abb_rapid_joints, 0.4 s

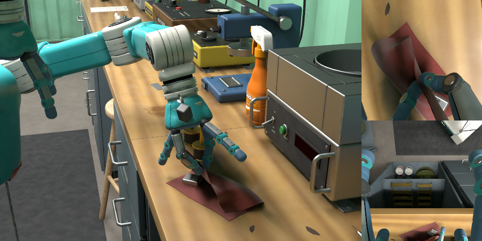R joints 136 39 -83 67 127 -106 -28, 455 -65 1086, 0 0 -100, 0 100 0, 126, tips 0 -73 123, 72 0 123, 0 72 123, -72 0 123. L joints 111 41 -79 59 -84 79 -59, 666 136 940, 36 -11 -93, -23 -97 3, 0, tips 0 7 123, 98 0 106, 0 -6 121, -100 0 105. Torso joints 251. Camera 1034 -528 1345, -48 79 -38, 85 52 -1
T_ROB_R: MoveAbsJ [135.7,38.8,-83.1,66.9,127.3,-106.5,-28.3], vmax, fine, tool0;
T_ROB_R: g_MoveTo 126.1;
T_ROB_R: Set_thumb [0.0,-72.5,123.2];
T_ROB_R: Set_index [72.4,0.0,123.3];
T_ROB_R: Set_middle [0.0,72.4,123.3];
T_ROB_R: Set_ring [-72.4,0.0,123.3];
T_ROB_L: MoveAbsJ [111.1,40.5,-79.1,59.3,-83.7,78.8,-59.4], vmax, fine, tool0;
T_ROB_L: g_MoveTo 0.0;
T_ROB_L: Set_thumb [0.0,6.5,122.7];
T_ROB_L: Set_index [98.2,0.0,106.5];
T_ROB_L: Set_middle [0.0,-6.2,121.2];
T_ROB_L: Set_ring [-99.7,0.0,105.1];
Set_torso [250.7];

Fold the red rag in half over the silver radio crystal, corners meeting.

T_ROB_L: MoveAbsJ [111.1,39.8,-79.1,58.1,-83.7,79.9,-67.9], vmax, fine, tool0;
T_ROB_L: Set_thumb [0.0,3.7,122.0];
T_ROB_L: Set_index [97.8,0.0,106.8];
T_ROB_L: Set_middle [0.0,2.4,116.7];
T_ROB_L: Set_ring [-99.5,0.0,105.4];
